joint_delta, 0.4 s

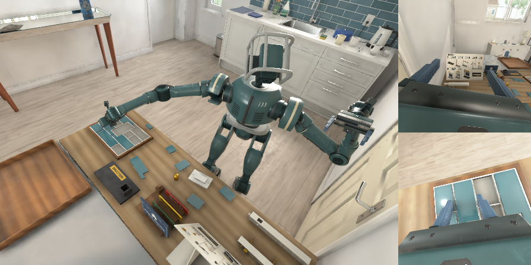R joints 70 62 -69 41 -138 82 89, 443 -749 44, -17 -61 -77, -96 27 -1, 55. L joints 20 66 59 129 -85 84 5, 324 380 455, 95 -32 -7, -32 -93 -18, 110. Torso joints 266. Base. Camera 1057 99 936, -66 -26 -70, -45 89 9

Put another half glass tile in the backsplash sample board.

R529542507606498566498534 B500500500
